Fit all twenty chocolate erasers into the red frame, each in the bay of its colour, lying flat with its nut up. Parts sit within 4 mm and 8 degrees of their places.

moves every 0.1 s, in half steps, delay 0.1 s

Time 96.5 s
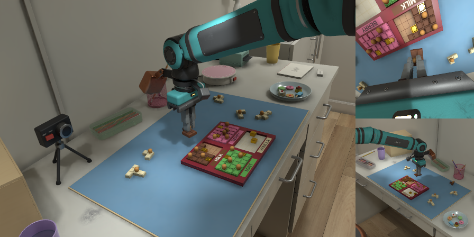C530 R495617433500600500423500436010

R555496454500608500500
R553498453501608498500
R549500455501600498500
R544502462501588498500
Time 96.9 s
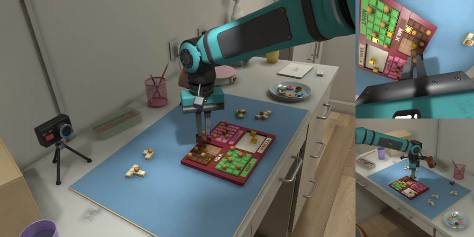C530 R505617425499600500400499500010

R535504471500566500500
R523504480500546500500
R511502488498524499500
hold
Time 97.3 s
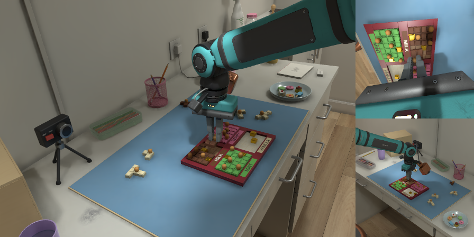C530 R512618419500600500412500547010

R501498498
hold
hold
R499512497
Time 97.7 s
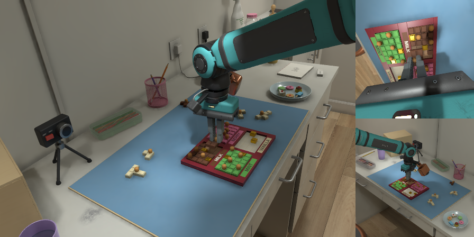C530 R512618419500600499413500549010

R499524497
R499530497
R501524498
R501520498502502501500
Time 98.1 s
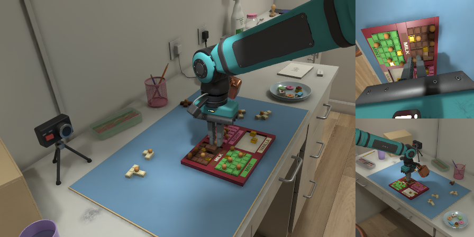C530 R512622419500600499413500549010

R501516498
hold
hold
hold
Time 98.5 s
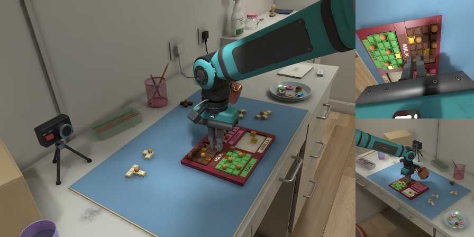C530 R512625419500600500413500550010

R501500498500500500510
hold
hold
hold
